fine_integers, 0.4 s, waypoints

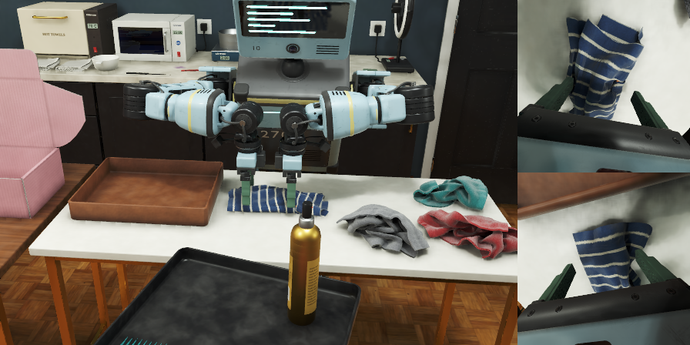R 458 -101 845, -1 0 -100, -100 -2 1, 103. L 460 15 845, -1 1 -100, 100 2 -1, 100. Base. Camera 1674 38 1477, -90 -8 -43, -9 100 1
45824,-10150,84507,22424,-22001,-111,10305,46042,1509,84534,-21887,-22376,48,9954,0,0,0

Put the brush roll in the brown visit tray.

45954,-10183,82251,22417,-22009,-113,10305,46047,1502,82296,-21891,-22386,56,9953,4,0,0
